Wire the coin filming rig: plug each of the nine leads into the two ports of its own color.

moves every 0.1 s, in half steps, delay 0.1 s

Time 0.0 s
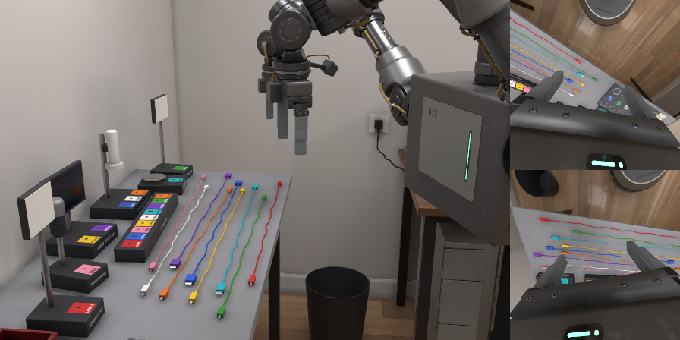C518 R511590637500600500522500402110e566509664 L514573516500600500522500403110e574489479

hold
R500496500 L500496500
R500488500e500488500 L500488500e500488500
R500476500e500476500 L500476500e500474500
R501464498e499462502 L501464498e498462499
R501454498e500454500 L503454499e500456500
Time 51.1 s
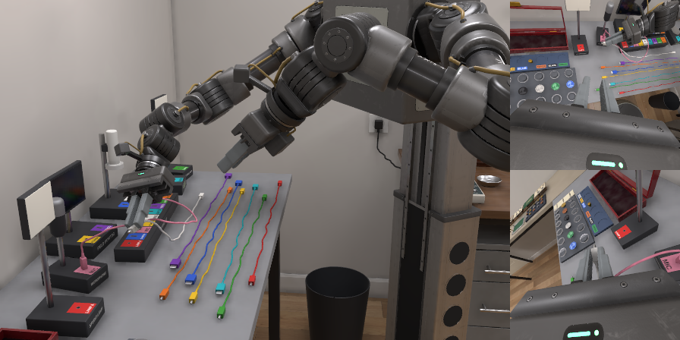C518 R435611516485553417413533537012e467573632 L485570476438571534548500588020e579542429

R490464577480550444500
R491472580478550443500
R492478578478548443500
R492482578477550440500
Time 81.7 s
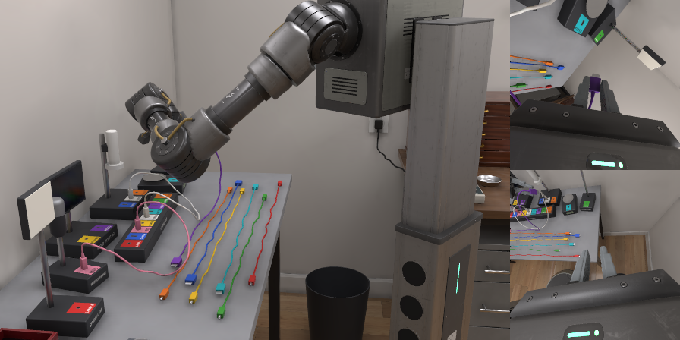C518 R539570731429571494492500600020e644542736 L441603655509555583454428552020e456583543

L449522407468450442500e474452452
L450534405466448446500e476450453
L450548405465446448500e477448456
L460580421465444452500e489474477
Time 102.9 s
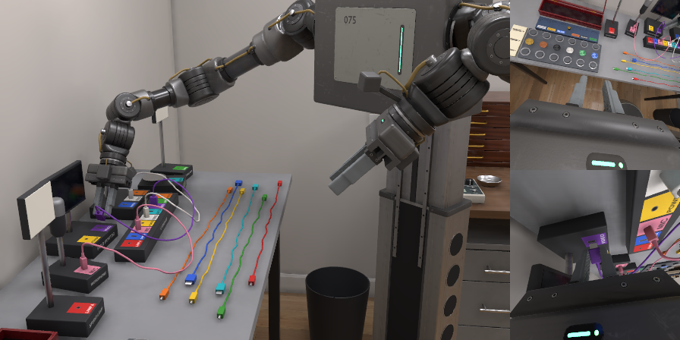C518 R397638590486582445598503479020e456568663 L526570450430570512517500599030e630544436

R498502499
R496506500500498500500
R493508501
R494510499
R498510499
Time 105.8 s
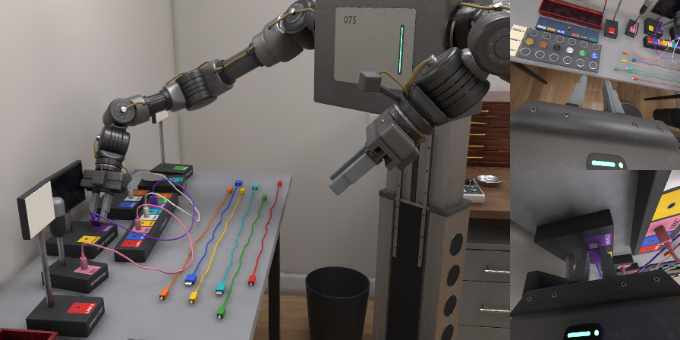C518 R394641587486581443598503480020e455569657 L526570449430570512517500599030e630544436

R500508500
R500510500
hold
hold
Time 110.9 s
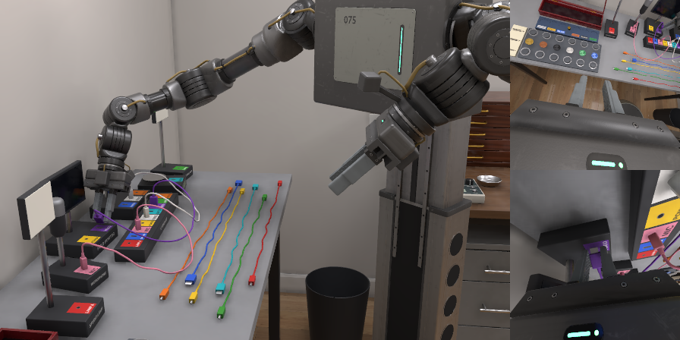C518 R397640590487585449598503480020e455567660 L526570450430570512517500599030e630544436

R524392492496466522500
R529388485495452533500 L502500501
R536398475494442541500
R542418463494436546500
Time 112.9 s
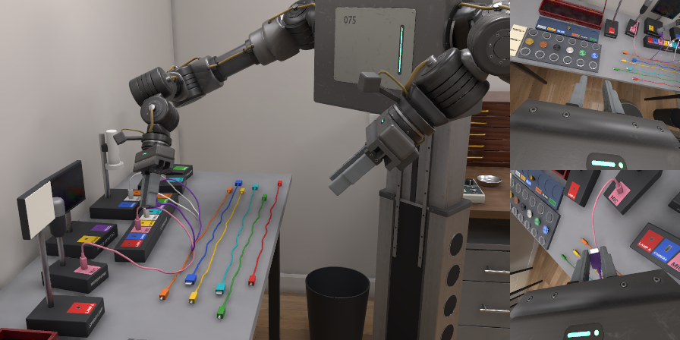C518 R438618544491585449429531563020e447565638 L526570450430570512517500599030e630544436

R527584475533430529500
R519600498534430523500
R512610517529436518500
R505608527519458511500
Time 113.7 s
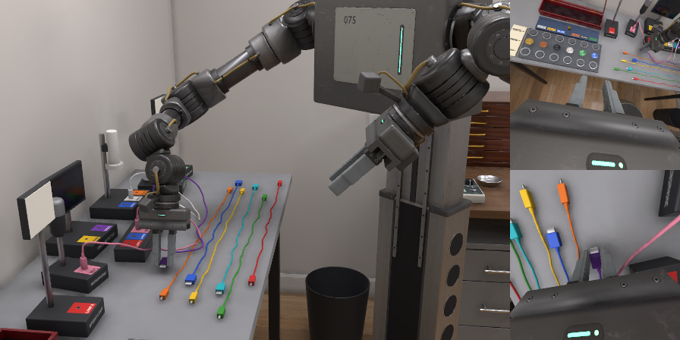C518 R443652545496595470401500513020e451574625 L526570450430570512517500599030e630544436

hold
hold
hold
hold
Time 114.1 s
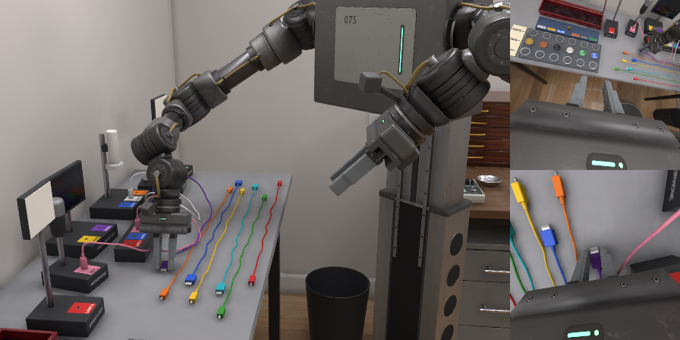C518 R443653545496595470401500513020e451574626 L526570450430570512517500599030e630544436

R500500500
hold
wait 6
R500500500500500500510
hold
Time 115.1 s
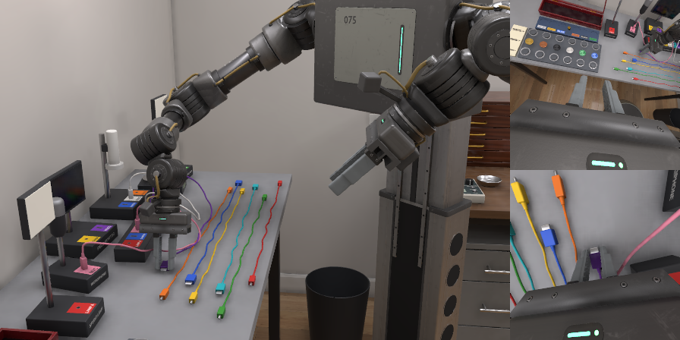C518 R443653545496595470401500513020e451574626 L526570450430570512517500599030e630544436

hold
hold
R500498500497500501500
R501496503490500502500
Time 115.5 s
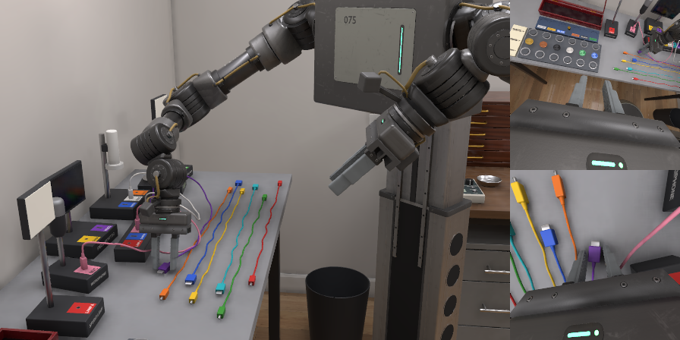C518 R443653545496595470401500513030e451574626 L526570450430570512517500599030e630544436

R502494505481500502500
R502494505472500502500
R500494504464500505500
R501496507460500505500
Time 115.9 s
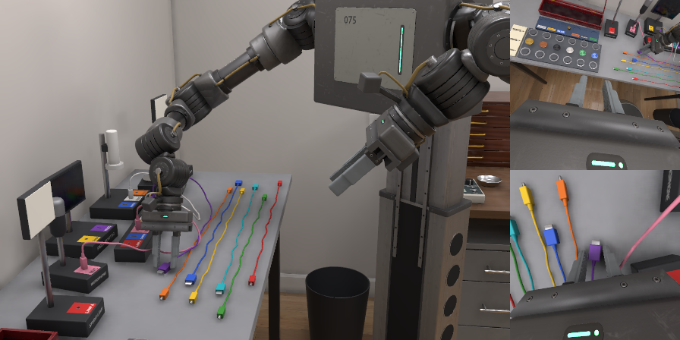C518 R444652546495591460401500513030e453575634 L526570449430570512517500599030e630544436

R501496507457500506500
R501498507455500505500
R501500507458500504500
R499500506463500504500
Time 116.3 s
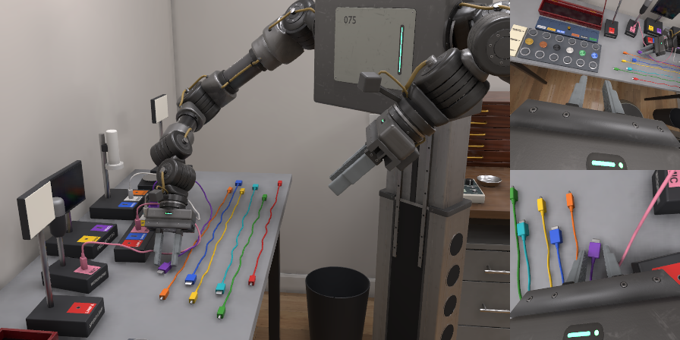C518 R444652547492577436401500513030e458578650 L526570450430570512517500599030e630544436

R500500504467500504500
R500502504476500504500
R499500502485500504500
hold
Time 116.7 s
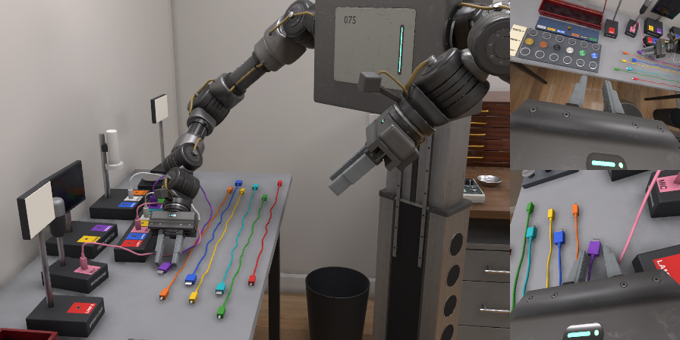C518 R444652548490560420401500513030e465582658 L526570450430570512517500599030e630544436

R502500501
hold
hold
R500500500500502500504
R500500500504510497500
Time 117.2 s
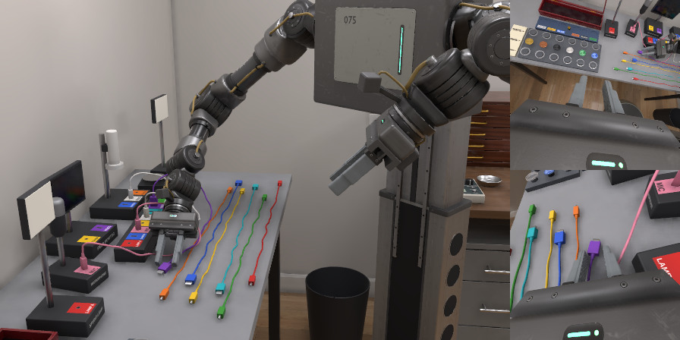C518 R444652548489558419401500513030e465582658 L526570450430570512517500599030e630544436

R503498499508520497500
R504496495511528496500
R504496495513532495500
R501498494513532495500
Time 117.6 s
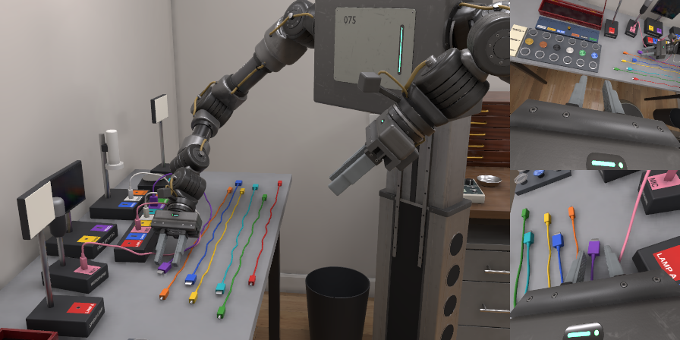C518 R444652548479563425404501527034e467584658 L526570450430570512517500599030e630544436

R499498493511528496500
R496502489507516499500
R495502487
R494502488
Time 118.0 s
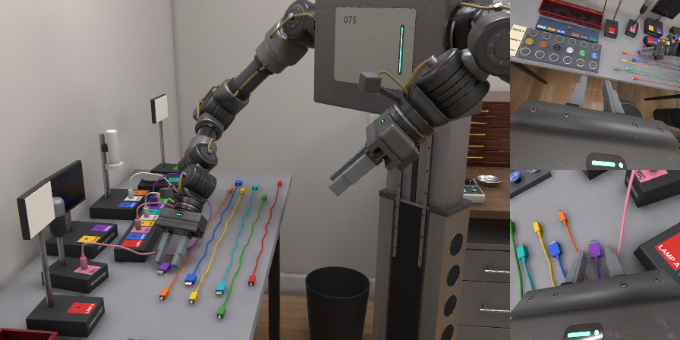C518 R444651546470568433409501541034e467586655 L526570450430570512517500599030e630544436

R497502492
hold
hold
hold
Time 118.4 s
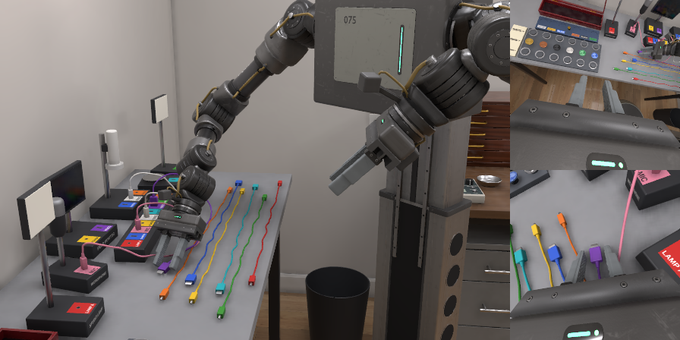C518 R443652544470568433409500542034e467587653 L526570450430570512517500599030e630544436

R500498500500500500466
hold
hold
hold
hold
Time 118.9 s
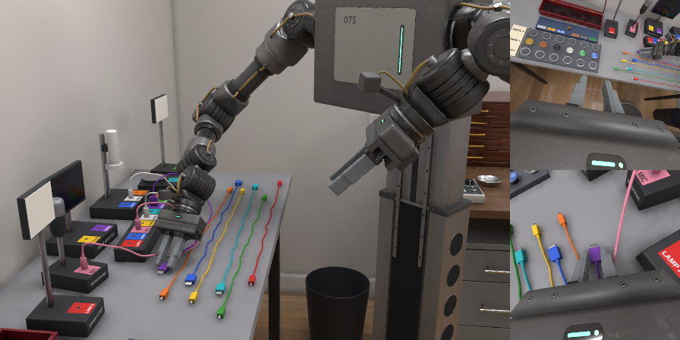C518 R443652544470568433409500542020e467587653 L526570450430570512517500599030e630544436

hold
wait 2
R500478500
R499452502497502496500
R497414501487514485500
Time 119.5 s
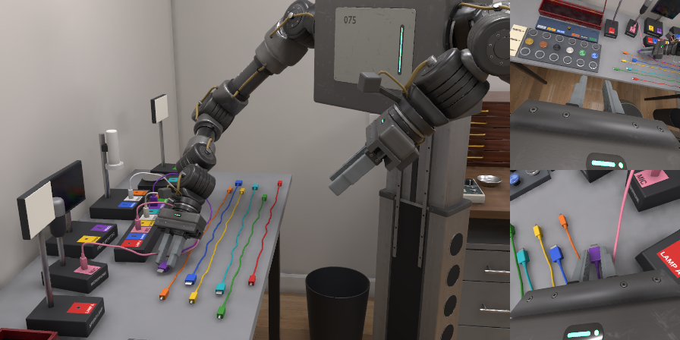C518 R443647544470568433409501542020e466585654 L526570450430570512517500599030e630544436

R494394504475528473500
R486390511465538461500
R478404523462542453500
R467416531461544448500
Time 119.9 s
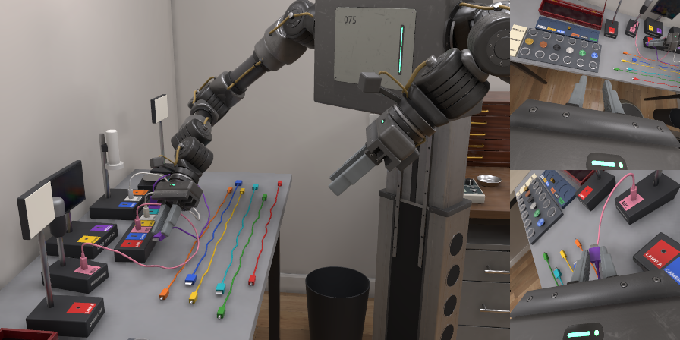C518 R441629546469562428422526556020e464580660 L526570450430570512517500599030e630544436

R463428536460542445500
R459436540460542443500
R458444542463540443500
R457450544468538441500
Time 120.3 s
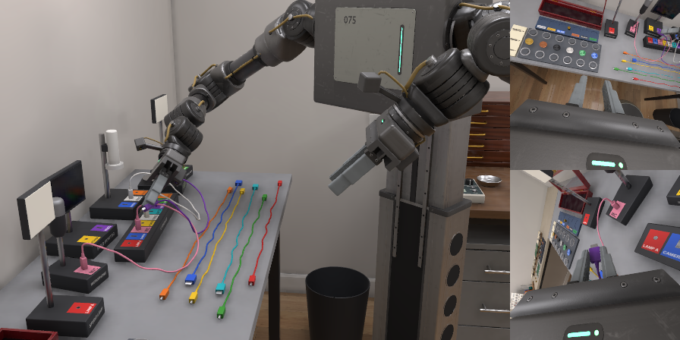C518 R433614554469553421463570561020e463570672 L526570450430570512517500599030e630544436

R458456546472538438500
R455460547474538434500
R454468549478538434500
R451476552483540434500
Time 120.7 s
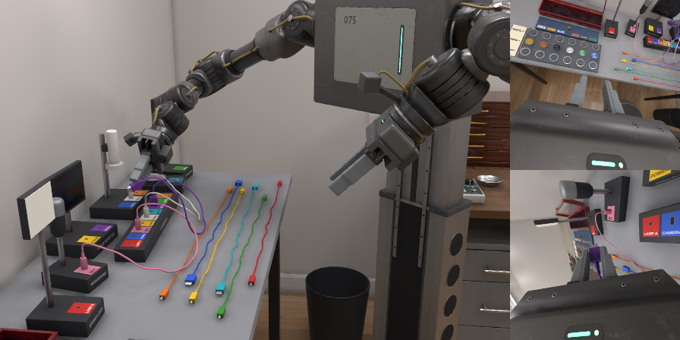C518 R425606563470551419507585552020e463563678 L526570450430570512517500599030e630544436

R450484554486540431500
R447494555491542431500
R446504556494542433500
R446516556499544433500
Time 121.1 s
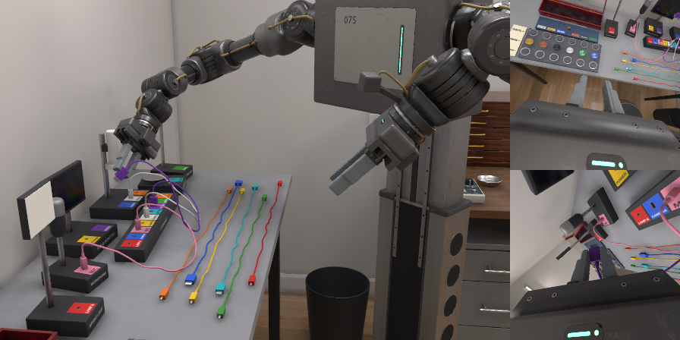C518 R414604575474559423563571533020e461553682 L526570450430570512517500599030e630544436

R446526556503546433500
R448542553507548435500
R451560547508552437500
R461582535511554439500
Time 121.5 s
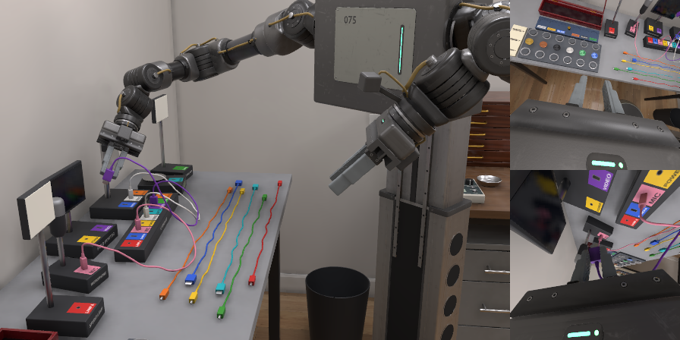C518 R405610585479570432592539512020e459553680 L526570450430570512517500599030e630544436

R468596525513552444500
R476602513511540459500
R480596508508526475500
R488574506505512489500
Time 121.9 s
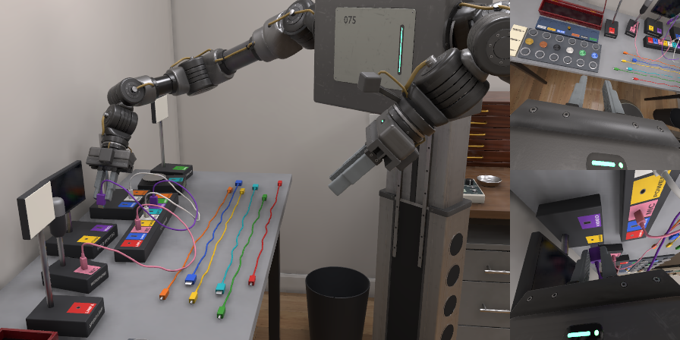C518 R398629589485580442598505483020e455561669 L526570450430570512517500599030e630544436

R492548503
R497524501
hold
hold
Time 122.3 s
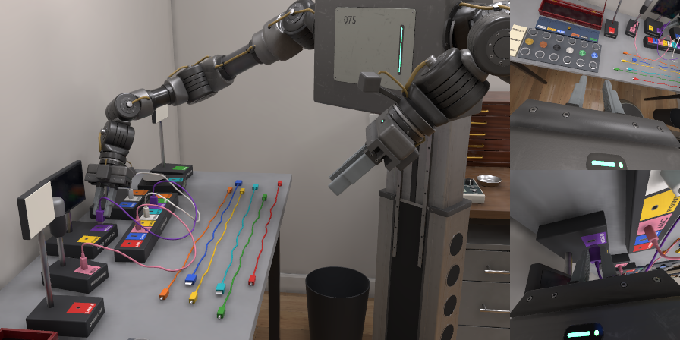C518 R397638590486582444598503479020e455566663 L526570450430570512517500599030e630544436

hold
hold
R496502500
R494506499
R492508498
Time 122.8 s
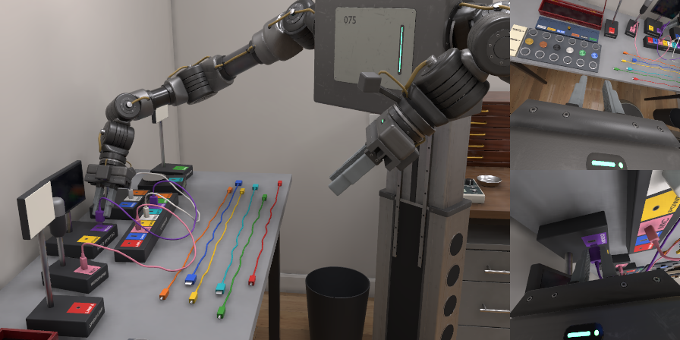C518 R396638590486582444598503480020e455566663 L526570450430570512517500599030e630544436

R494510499
R497512501
R502512501
R502512501
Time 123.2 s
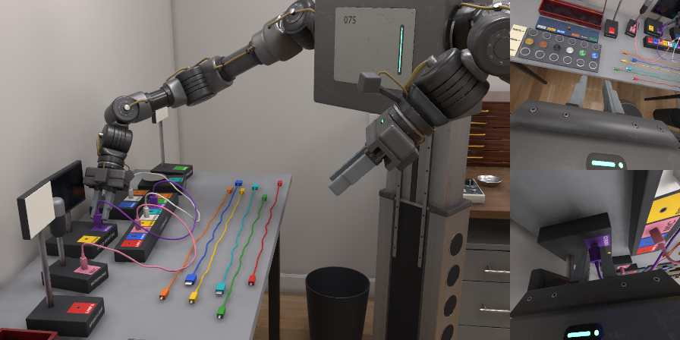C518 R396641589486582444598503479020e455567661 L526570450430570512517500599030e630544436

R500512500
R500518500
R500522500
R500528500
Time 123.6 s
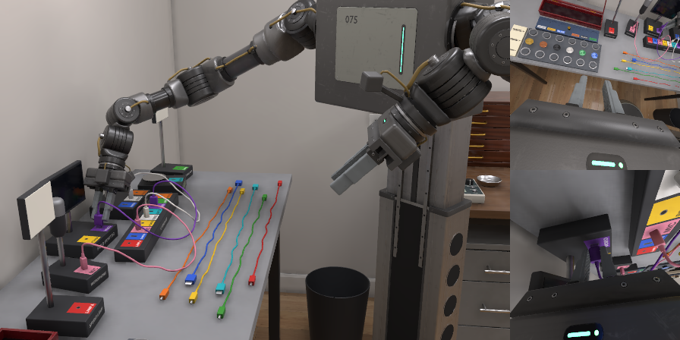C518 R396641590485581443598504479020e455567661 L527570450430570512517500599030e630544436

R500528500
R500532500
R500536500
R500538500
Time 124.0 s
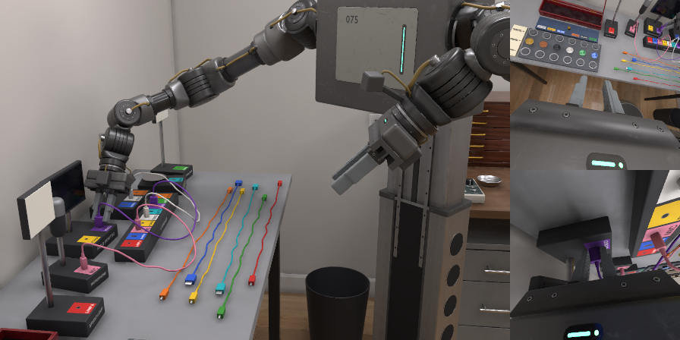C518 R396643589485580442598504479020e455568660 L527570450430570512517500599030e630544436

R496506500503500499500
R498506499
hold
hold
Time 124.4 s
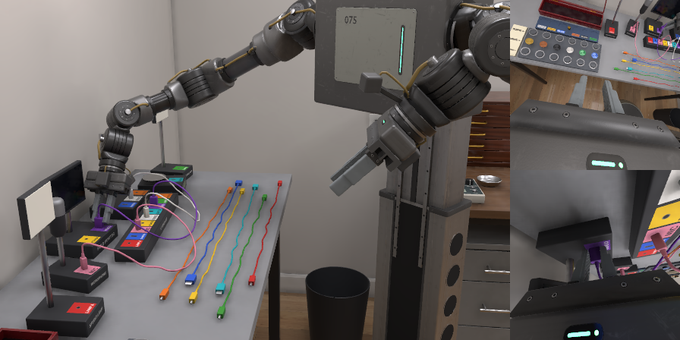C518 R396643589486581443598503480020e455568660 L526570450430570512517500599030e630544436

hold
hold
R498502499500500500500
hold
